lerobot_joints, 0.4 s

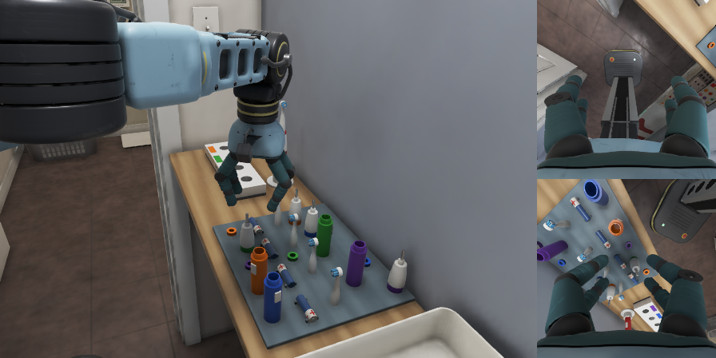R joints 74 120 -80 132 95 -81 -102, 265 -448 167, 0 3 -100, -40 92 3, 49, tips 19 -31 131, 19 34 131, -19 34 131, -19 -34 131. L joints 101 11 -79 115 -74 97 16, 283 -35 278, 0 0 -100, 0 -100 0, 112, tips 19 66 131, 19 -66 131, -19 -66 131, -19 66 131. Torso joints 766. Base. Camera -175 -763 494, 73 48 -48, 56 -83 2
{"right_j1.pos": 73.8, "right_j2.pos": 119.8, "right_j3.pos": -79.8, "right_j4.pos": 131.6, "right_j5.pos": 94.9, "right_j6.pos": -81.5, "right_j7.pos": -101.5, "right_grip.pos": 44, "right_thumb_x.pos": 18.6, "right_thumb_y.pos": -31.0, "right_thumb_z.pos": 131.3, "right_index_x.pos": 18.6, "right_index_y.pos": 34.1, "right_index_z.pos": 131.4, "right_middle_x.pos": -18.6, "right_middle_y.pos": 34.1, "right_middle_z.pos": 131.4, "right_ring_x.pos": -18.6, "right_ring_y.pos": -34.0, "right_ring_z.pos": 131.5, "left_j1.pos": 100.9, "left_j2.pos": 11.4, "left_j3.pos": -78.6, "left_j4.pos": 115.3, "left_j5.pos": -74.3, "left_j6.pos": 97.4, "left_j7.pos": 16.0, "left_grip.pos": 100, "left_thumb_x.pos": 18.6, "left_thumb_y.pos": 66.1, "left_thumb_z.pos": 131.0, "left_index_x.pos": 18.6, "left_index_y.pos": -66.1, "left_index_z.pos": 131.0, "left_middle_x.pos": -18.6, "left_middle_y.pos": -66.1, "left_middle_z.pos": 131.0, "left_ring_x.pos": -18.6, "left_ring_y.pos": 66.1, "left_ring_z.pos": 131.0, "t1.pos": 766.1, "forward.pos": 0.0, "left.pos": 0.0, "turn_left.pos": 0.0}

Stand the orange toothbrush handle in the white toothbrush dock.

{"right_j1.pos": 72.3, "right_j2.pos": 130.4, "right_j3.pos": -88.6, "right_j4.pos": 130.2, "right_j5.pos": 90.8, "right_j6.pos": -73.3, "right_j7.pos": -136.1, "right_grip.pos": 18, "right_thumb_x.pos": 18.6, "right_thumb_y.pos": -16.0, "right_thumb_z.pos": 128.3, "right_index_x.pos": 18.6, "right_index_y.pos": 12.0, "right_index_z.pos": 126.5, "right_middle_x.pos": -18.6, "right_middle_y.pos": 12.0, "right_middle_z.pos": 126.5, "right_ring_x.pos": -18.6, "right_ring_y.pos": -12.0, "right_ring_z.pos": 126.5, "left_j1.pos": 100.9, "left_j2.pos": 11.4, "left_j3.pos": -78.7, "left_j4.pos": 115.2, "left_j5.pos": -74.4, "left_j6.pos": 97.4, "left_j7.pos": 15.8, "left_grip.pos": 100, "left_thumb_x.pos": 18.6, "left_thumb_y.pos": 66.1, "left_thumb_z.pos": 131.0, "left_index_x.pos": 18.6, "left_index_y.pos": -66.1, "left_index_z.pos": 131.0, "left_middle_x.pos": -18.6, "left_middle_y.pos": -66.1, "left_middle_z.pos": 131.0, "left_ring_x.pos": -18.6, "left_ring_y.pos": 66.1, "left_ring_z.pos": 131.0, "t1.pos": 766.1, "forward.pos": 0.1, "left.pos": 0.2, "turn_left.pos": 0.0}
